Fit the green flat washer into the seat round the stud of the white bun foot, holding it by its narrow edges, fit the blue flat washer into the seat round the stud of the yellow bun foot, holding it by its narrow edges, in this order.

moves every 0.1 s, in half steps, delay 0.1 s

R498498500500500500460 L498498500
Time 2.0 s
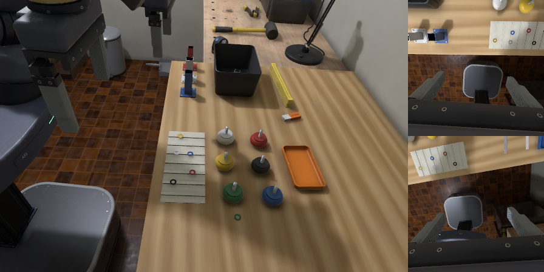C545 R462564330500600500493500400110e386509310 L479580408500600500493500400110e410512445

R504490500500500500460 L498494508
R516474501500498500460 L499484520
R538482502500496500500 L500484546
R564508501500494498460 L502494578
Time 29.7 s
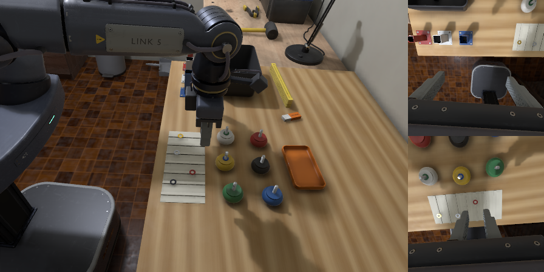C545 R506607356500600500500500400025e433538331 L481580433500600500493500400110e405511454

done
